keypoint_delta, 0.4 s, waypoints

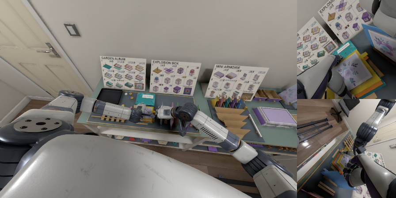R 95 611 287, 6 93 35, -99 2 10, 0, tips 16 48 118, 21 56 123, 4 58 123, -12 62 122, -27 64 109. L -43 716 364, 3 100 4, -13 4 -99, 96, tips 14 19 119, 21 -116 119, 4 -112 121, -12 -113 118, -28 -105 102. Base. Head 21 55. Camera 770, 0 82 58, 100 0 0

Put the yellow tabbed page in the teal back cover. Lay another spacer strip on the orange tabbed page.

R500506500514500498486500502t498484507i501505503m500504503r500500500l500500500 L500511500500499500500500500t498496501i499506503m500500500r500504501l500500500 B500500500 E500500
